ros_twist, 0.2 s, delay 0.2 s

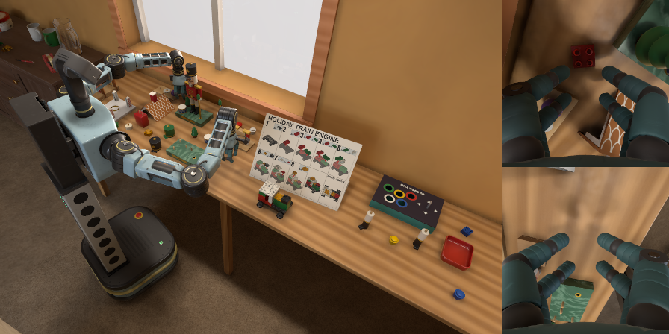R 466 -344 119, 0 -1 -100, -87 -50 0, 29, tips 19 -25 130, 19 21 129, -19 21 129, -19 -20 129. L 621 259 54, -1 1 -100, -70 -72 0, 33, tips 18 25 131, 19 -24 131, -19 -25 131, -19 25 131. Base. Camera -195 -1166 1163, 48 50 -73, 74 -68 3

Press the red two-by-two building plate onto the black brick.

right_twist: {linear: {x: -0.071, y: 0.257, z: -0.005}, angular: {x: 0.00, y: 0.00, z: 0.74}}
right_gripper: {position: 0.047}
right_thumb: {thumb_x: 0.000, thumb_y: 0.000, thumb_z: 0.000}
right_index: {index_x: 0.000, index_y: 0.000, index_z: 0.000}
right_middle: {middle_x: 0.000, middle_y: 0.000, middle_z: 0.000}
right_ring: {ring_x: 0.000, ring_y: 0.000, ring_z: 0.000}
left_twist: {linear: {x: 0.000, y: 0.003, z: -0.017}, angular: {x: 0.00, y: 0.00, z: 0.00}}
left_gripper: {position: 0.034}
left_thumb: {thumb_x: 0.000, thumb_y: 0.000, thumb_z: 0.000}
left_index: {index_x: 0.000, index_y: 0.000, index_z: 0.000}
left_middle: {middle_x: 0.000, middle_y: 0.000, middle_z: 0.000}
left_ring: {ring_x: 0.000, ring_y: 0.000, ring_z: 0.000}
cmd_vel: {linear: {x: 0.000, y: 0.000}, angular: {z: 0.00}}
